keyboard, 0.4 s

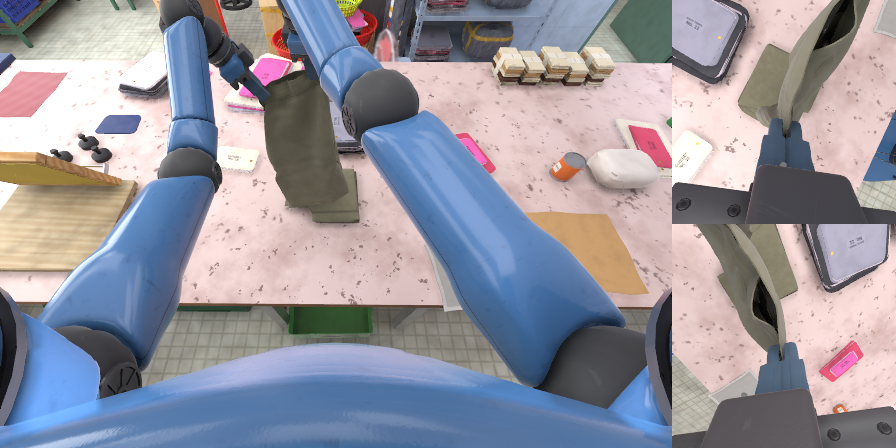R -53 396 650, 11 96 25, 19 -26 95, 3. L -191 452 651, 46 87 18, 30 4 -95, 5. Base. Head 0 60. Camera 990, 0 87 50, 100 0 0

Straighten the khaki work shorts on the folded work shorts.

R> x3 L> x5
